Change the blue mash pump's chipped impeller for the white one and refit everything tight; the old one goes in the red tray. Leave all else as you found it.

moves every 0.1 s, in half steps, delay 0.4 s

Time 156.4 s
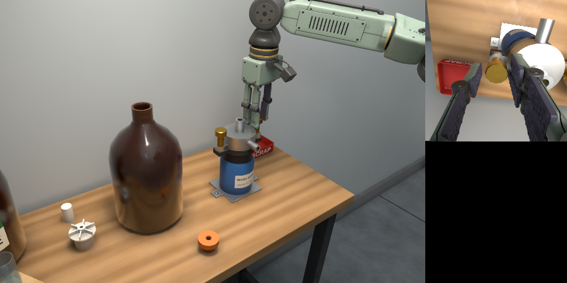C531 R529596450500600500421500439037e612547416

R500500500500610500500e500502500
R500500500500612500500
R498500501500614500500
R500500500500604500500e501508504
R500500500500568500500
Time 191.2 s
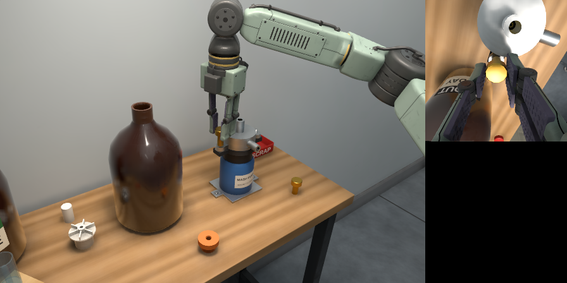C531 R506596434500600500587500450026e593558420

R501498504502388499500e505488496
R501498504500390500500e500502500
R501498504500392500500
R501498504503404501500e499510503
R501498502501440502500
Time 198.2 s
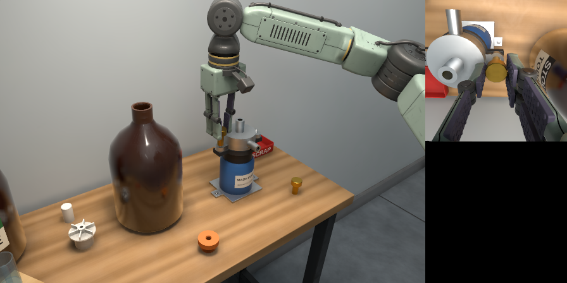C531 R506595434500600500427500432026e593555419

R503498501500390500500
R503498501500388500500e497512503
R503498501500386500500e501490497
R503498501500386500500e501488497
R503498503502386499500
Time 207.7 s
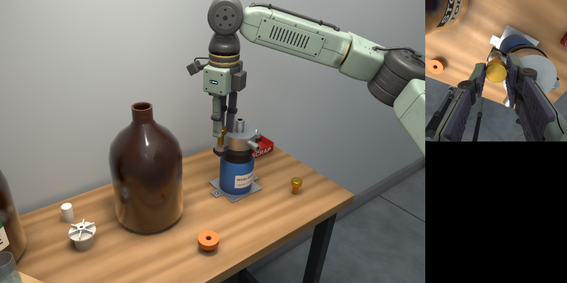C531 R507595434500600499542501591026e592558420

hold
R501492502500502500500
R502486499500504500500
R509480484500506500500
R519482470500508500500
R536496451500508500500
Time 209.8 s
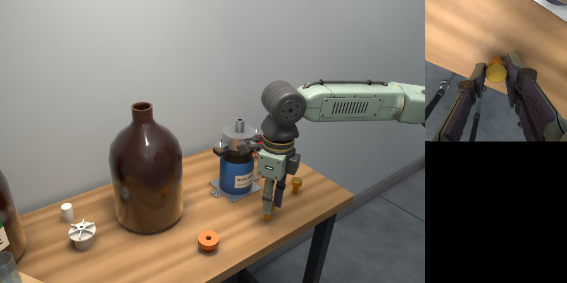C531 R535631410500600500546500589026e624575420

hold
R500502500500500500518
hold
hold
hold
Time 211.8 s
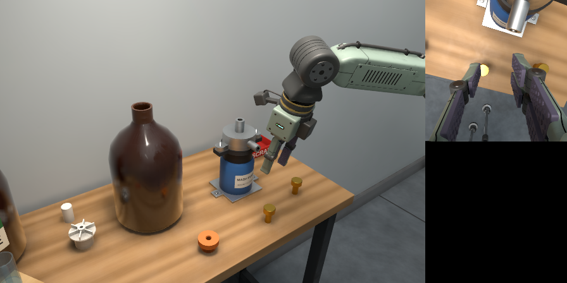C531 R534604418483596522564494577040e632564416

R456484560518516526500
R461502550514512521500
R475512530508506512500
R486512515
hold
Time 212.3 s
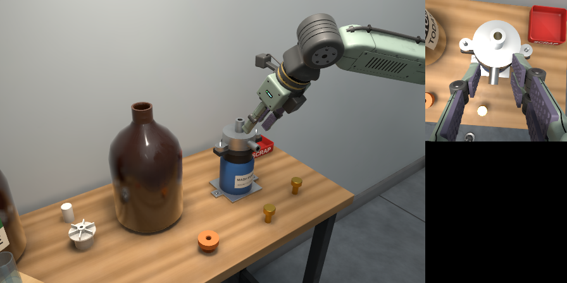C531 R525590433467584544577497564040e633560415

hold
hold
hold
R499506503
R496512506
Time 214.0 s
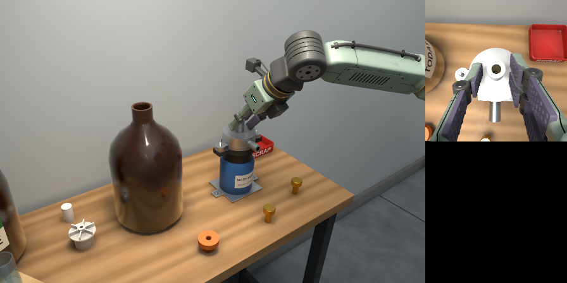C531 R519595440463579549580500560032e630565417

hold
hold
hold
R500496500
R500490500
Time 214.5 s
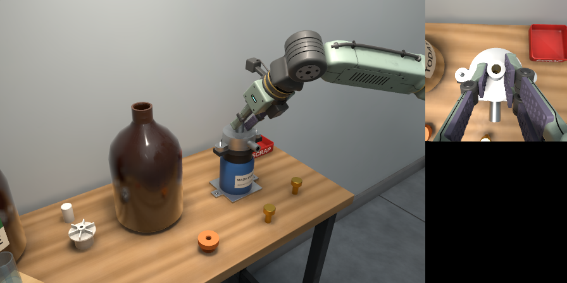C531 R519595440463579549580500560022e630565417

R500478500
R500468500
R500462494e502476495
R501458485
R501460468
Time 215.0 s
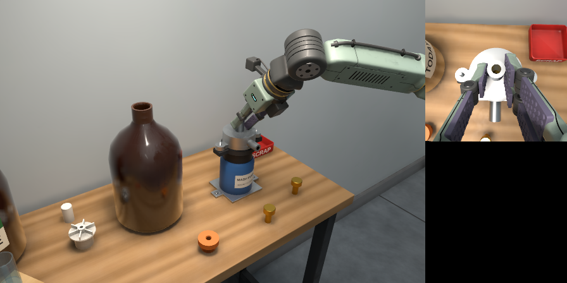C531 R519594440463579549580500560021e630565417

R500474447
R496498425
R495522415
R492550418e480496505
R490572429e476506509
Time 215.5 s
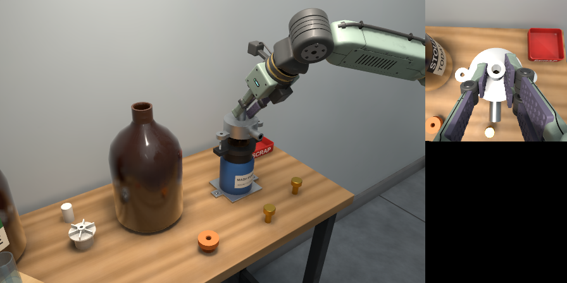C531 R519585437463579549580500560021e629559416

R484588444e471520515
R482600455e464532517
R480602469e466532517
R479598478
R483588487
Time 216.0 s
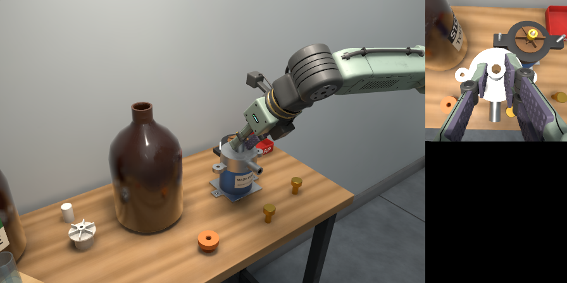C531 R517596415463579549580500560021e624558417

R487574494
R494548496
R497530497
R499514498
R500508500
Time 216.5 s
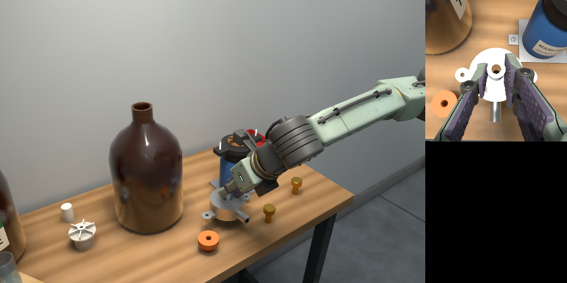C531 R512620409463579549580500560021e614567421

hold
hold
R501504502500500500519
hold
hold
hold
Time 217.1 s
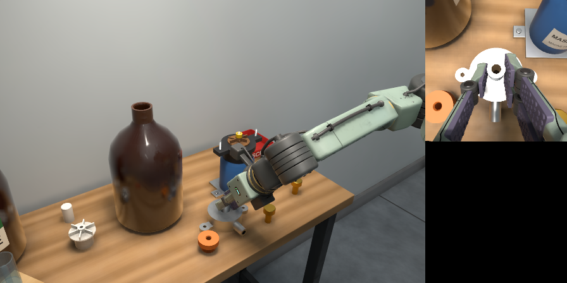C531 R511628408463579549580500560021e612572422

hold
hold
R502496499
R504486494
R508468493499500498500
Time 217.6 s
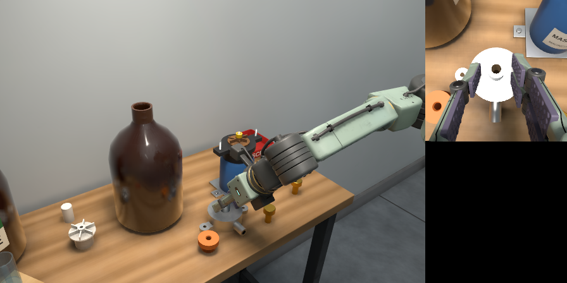C531 R511629408463579549580500560041e613572422

R513446493494500496500
R517430505488500490500
R517424524479500484500
R516424543474500480490
R513426559471500478500
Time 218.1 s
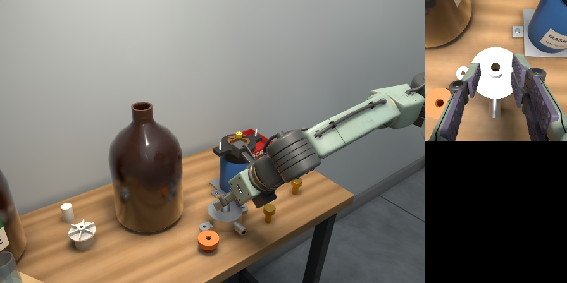C531 R512626408463579549580500560041e613570422

R510434569471500478500
R508442576470500477500
R507452580470500477500e462480501
R507470580471500478500e454484502
R509492573476500481500
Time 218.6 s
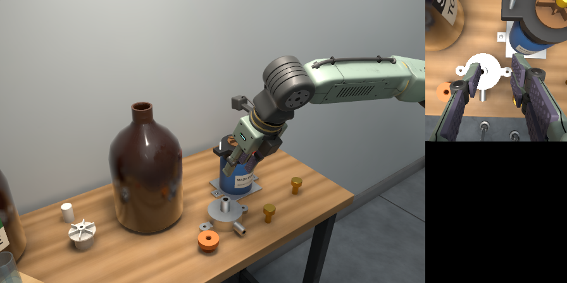C531 R516606416476592532580500560037e617562420

R506512559482500485500
R505522537490502491500
R502520516496502495500
R499514504
R501508502
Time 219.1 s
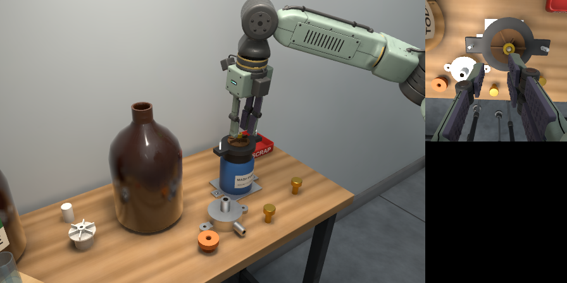C531 R518595436495600505579501561031e608559420

hold
R500500500
hold
R498502501
R500506500
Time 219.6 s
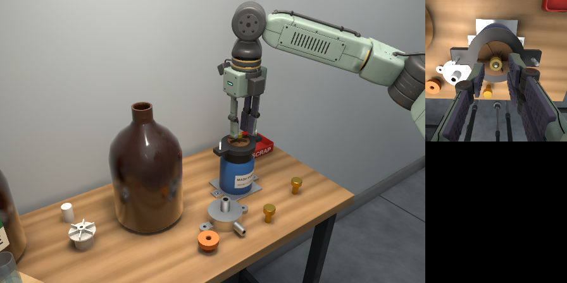C531 R519599441500600500580500560031e604561421

R499508498
R499510498
hold
hold
R500500500500500500470
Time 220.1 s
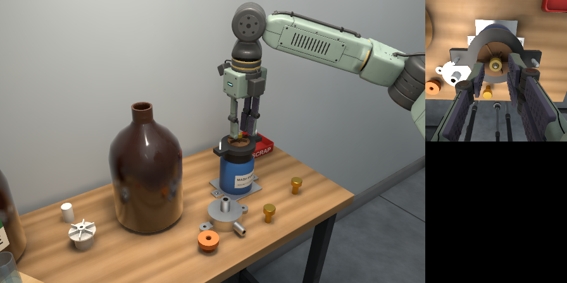C531 R519600441500600500580500560031e604562421

hold
hold
hold
hold
hold
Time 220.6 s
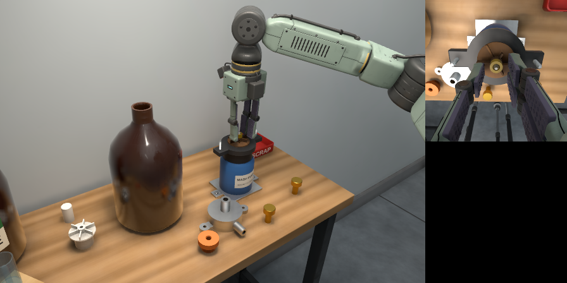C531 R519601441500600500580500560030e604562421

hold
hold
hold
hold
R500492500
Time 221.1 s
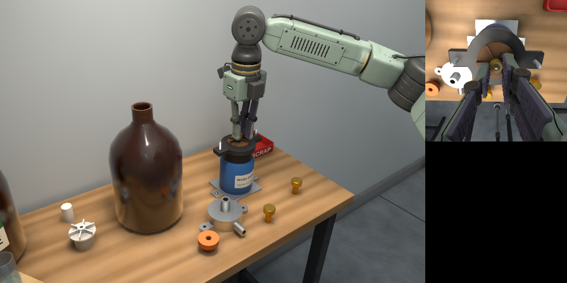C531 R519601441500600500580500560015e604562421

R500484500
R507474495e504476494
R519470489e519460489
R543488472e552466486
R563512456e576488488
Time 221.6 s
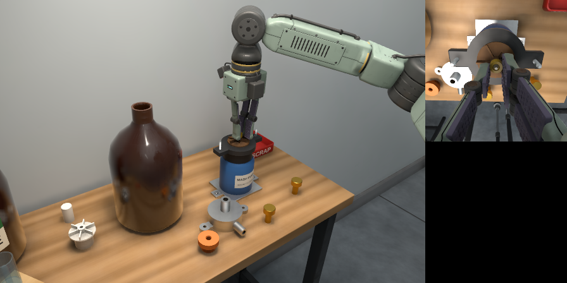C531 R519601441500600500580500560015e604562421

R574542452e588514490
R572564453e584532491
R569580454e580544491
R563586456e570542488
R558588460e565544485
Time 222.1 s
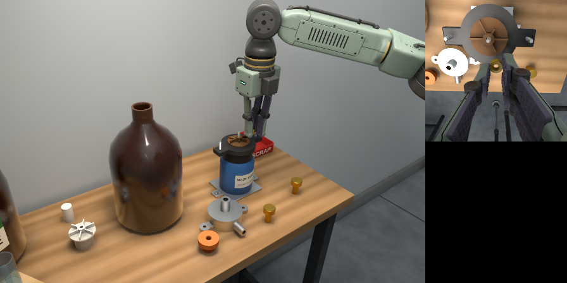C531 R527598435500600501580500560015e614556418

R555592463e560550485
R547588470e548544485
R538586476e538540487
R522564486
R510542492
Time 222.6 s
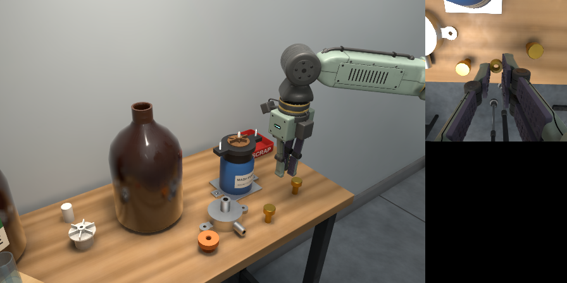C531 R545618423500600500580500560015e635566415

R503526497
R500514500
R500506500
hold
hold
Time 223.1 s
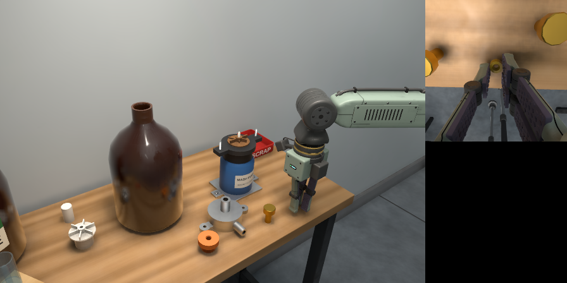C531 R553638418500600500580500560015e644576412

R500502500500500500515
hold
hold
hold
hold
hold
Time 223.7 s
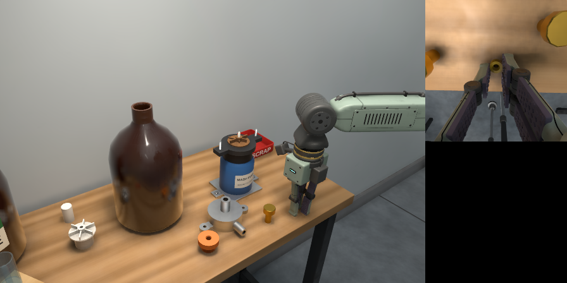C531 R553639418500600500580500560015e644577413

R500496500
R500486500
R498466501500498500500
R495440504
R484422510500496500500e482458504
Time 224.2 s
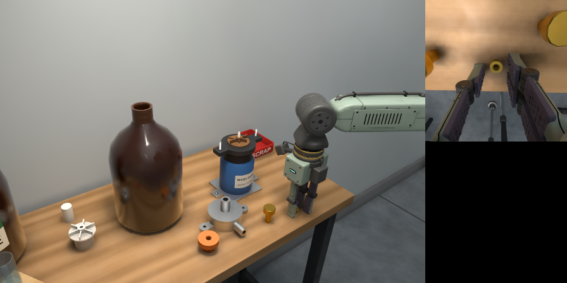C531 R553639417500600500580500560030e644577413

R472410516500494500500e469452509
R458408526500492500535e454454514
R444410535500492500500e438454518
R434420541500492500500e428460519
R428428547500492500500e421464518
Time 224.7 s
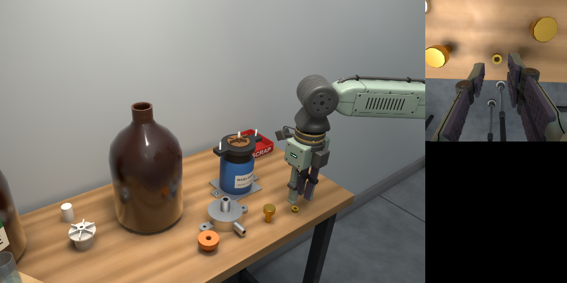C531 R553630418500600500579500561030e642571413

R423438553500492500500e414468516
R422454555502492499500e409478513
R428474553502494499500e417488511
R438494548503494501500e431498508
R455508535503496501500e451502505
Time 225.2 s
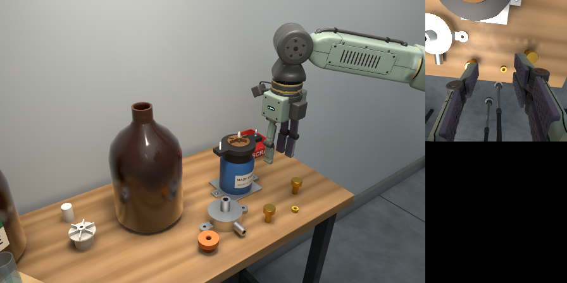C531 R537605428500600500574500567050e625560417

R474516522
R490512512
hold
R500502500
R500502500500498500500
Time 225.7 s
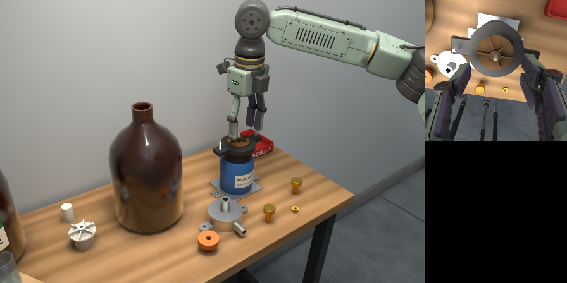C531 R519598440500600500570500571065e605557420

hold
R500500500500500500500
R500506500
R500518500
R500526500
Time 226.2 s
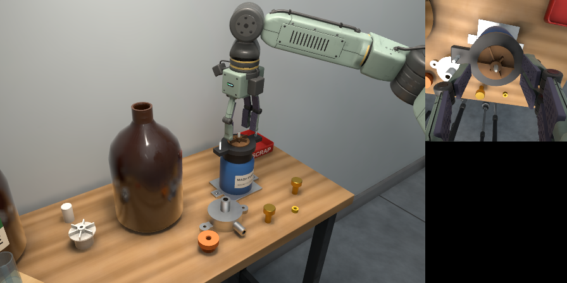C531 R518600442500600500570500572065e604558420

R500526500
R502518499
hold
hold
R498500501500500500460
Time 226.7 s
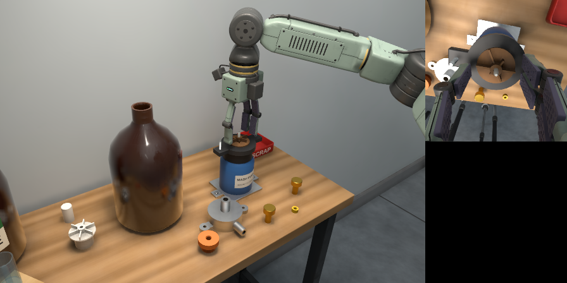C531 R518603442500600500570500572065e604560421

R498500501500500500460
R500500500500500500460
R500500500500500500460
R500500500500500500460
R500500500500500500490
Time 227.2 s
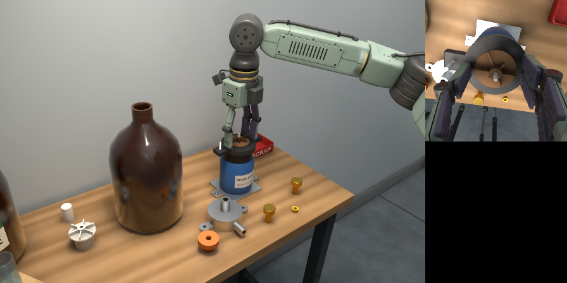C531 R518606442500600500570500572064e604561421

R500500500500500500490
R500500500500500500490
hold
hold
hold
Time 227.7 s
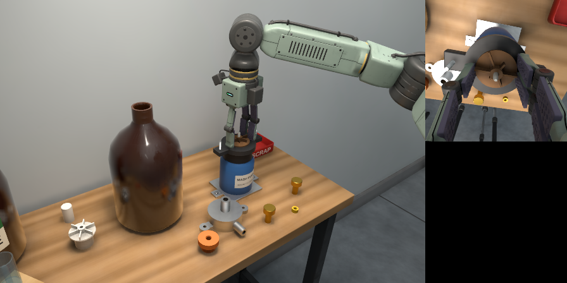C531 R518606442500600500570500572053e604561421

hold
R500492500
R500482500
R500466500e496480495
R500454500e495472493
R500450500e491472493
R500450500e493476492
R504450505500504500500e493476492
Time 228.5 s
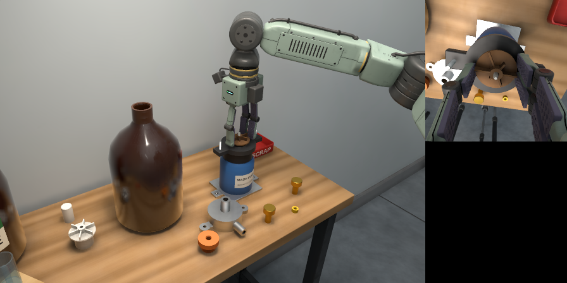C531 R518604442500600500570500572052e604560421

R507454514500510500500e494478494
R516466533500518500500e498484494
R525480551500528500500e503490497
R530502561500536500500e506500500
R532520565500540500500e508510504
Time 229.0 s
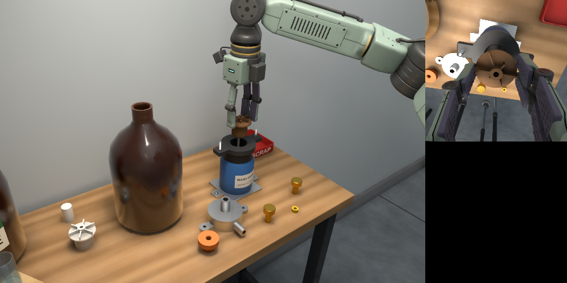C531 R518591442500600500570500571052e602553419

R529534564500538500500e508512504
R527540563502538499500
R526546561502538499500
R523550558500538500500
R520552556500538500500
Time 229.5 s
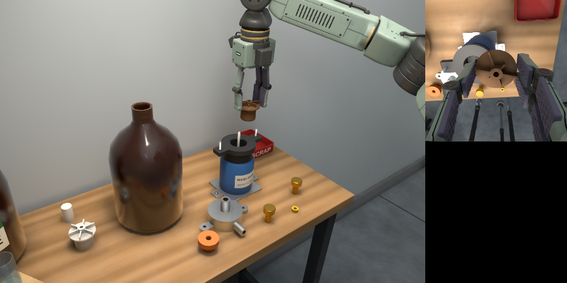C531 R525588455500600499587500549052e603552418

R517556553502540499500
R514558552502540499500
R511560549500538500500e485526505
R508560546503536501500e485524505
R504558541503532501500e481526507
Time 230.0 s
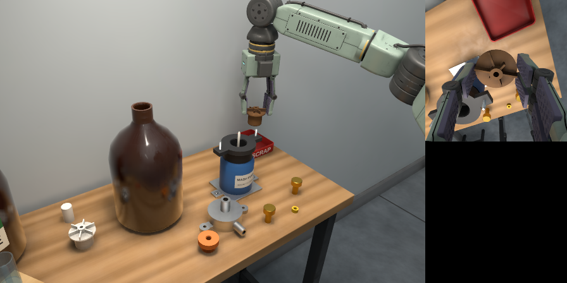C531 R531601472500600499599500516052e603558420

R501544527502522499500
R499530515500512500500
R500514506502506499500
R501504502
R500500500500500500500
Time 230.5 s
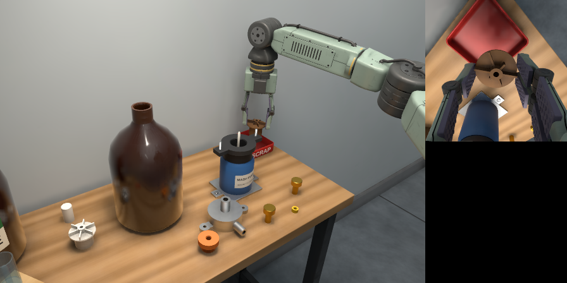C531 R534617485500600500598500481052e598566422

hold
hold
R499512498
R499526498
R500538500
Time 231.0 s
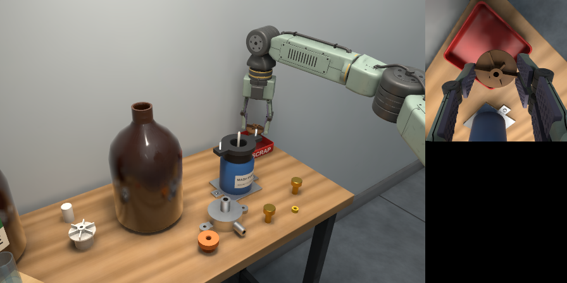C531 R534621487500600500597500475052e597568422

R500540500
R500530500
R500516500
R500506500
R500502500
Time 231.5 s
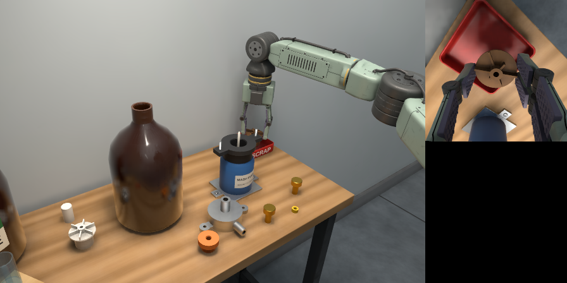C531 R534626487500600500597500475052e597571423

hold
hold
R500502500500500500513
hold
hold
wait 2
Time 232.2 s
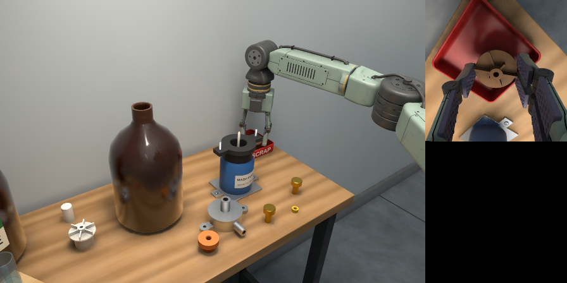C531 R534631487500600500597500475052e598574423

hold
R500494500
R500486500
R500470494503498501500e510478499
R501452480505496502500e527468499
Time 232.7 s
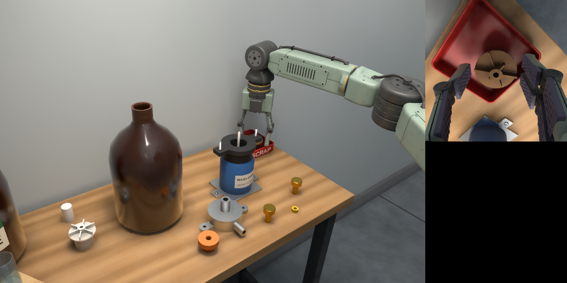C531 R534631487500600500597500475065e598574423

R502436463508496506500e553462494
R501432442513494506500e571460490
R497434427516490509508e579460484
R493436415519488510500e578462481
R490438406519486512500e572462476
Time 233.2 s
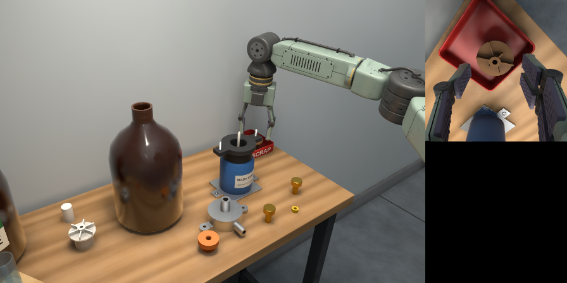C531 R534623484499600503597502477065e601570423

R483444406517486513500e558466477
R478448404517488513500e546472479
R471450402517488513500e534474482
R465456402517486513500e522476484
R459460402516486515500e512478487
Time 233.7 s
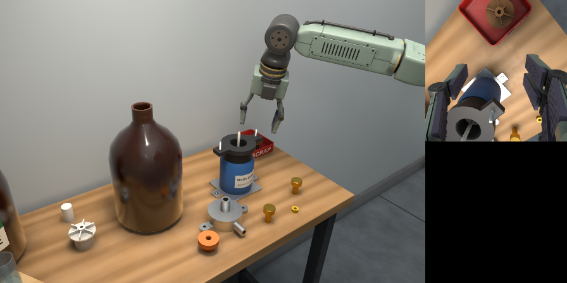C531 R532606462488597519598514488073e621559418

R454464402516486515500e500484494
R450468403516488515500e484510510
R445474405514488516500e469512515
R441478406512486517500
R437482406511486513500
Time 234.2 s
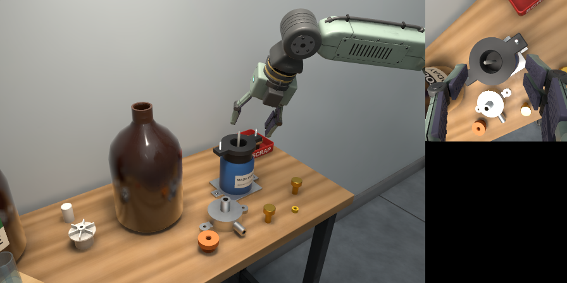C531 R524593436473590534596527503073e629551413

R433488407507486508500e424494514
R427492409501486502500e402506518
R425498414494486496500
R420504420490486491500
R417508423487488488500e375516500
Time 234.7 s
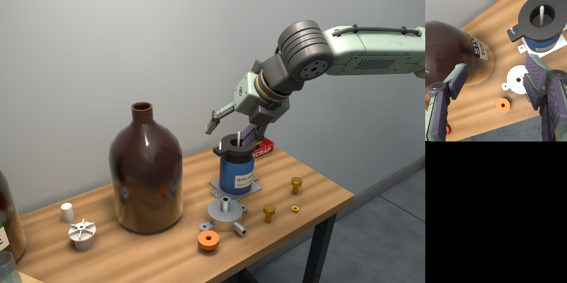C531 R510587413459582541591538517073e621550415

R415516428486488484500e370526493
R411524434485486482500e376516481
R411528447488486483500e387510470
R407534455487486481500e392514464
R402544469487488481500
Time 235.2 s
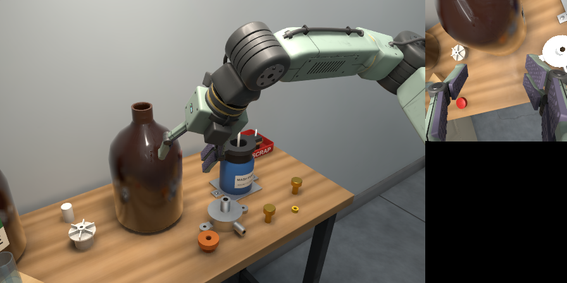C531 R487588388459587529590533527073e591551417

R403548484489488481500
R407556501489486481500
R412560516489486481500e418532449
R419566533491488480500e422526441
R428564549493488481500e428528436
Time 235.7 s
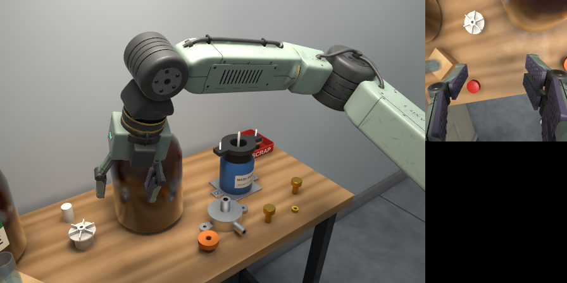C531 R462597376474596514592520534073e560556409

R441560555494488483500
R455554552495492487500
R470546541497494491500
R482530528499496496500
R492516518
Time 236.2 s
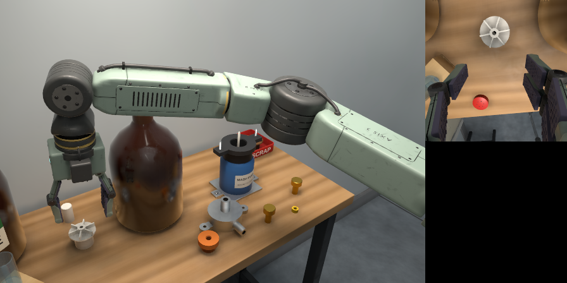C531 R440614383493600503589505545073e535564393

hold
hold
R499500503500500500500
hold
hold
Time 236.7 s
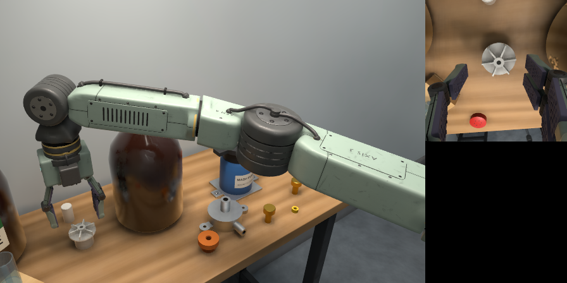C531 R434622390500600499588500548073e524571379

hold
R503510501
R504520501
R504532501
R504538499502500499500
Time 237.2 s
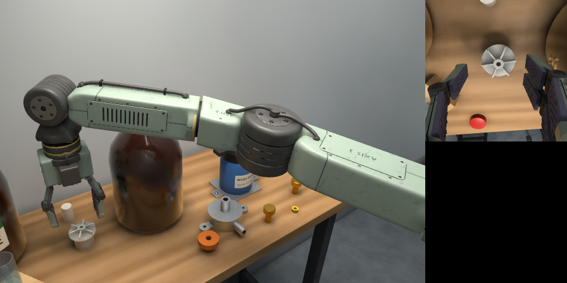C531 R434622390500600500588500548073e523571378

R504532499
R502522499
R500508500
hold
R500500500500500500460
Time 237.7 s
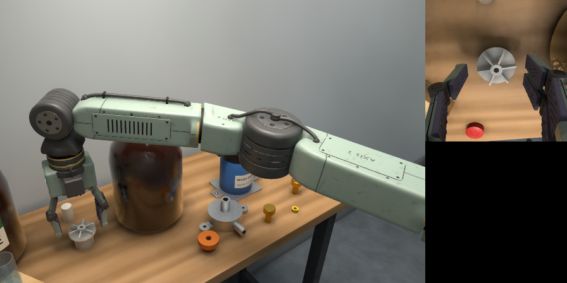C531 R435630390500600500588500548073e525574381

R500500500500500500460
R500500500500500500460
R500500500500500500460
R500500500500500500460
R500500500500500500460
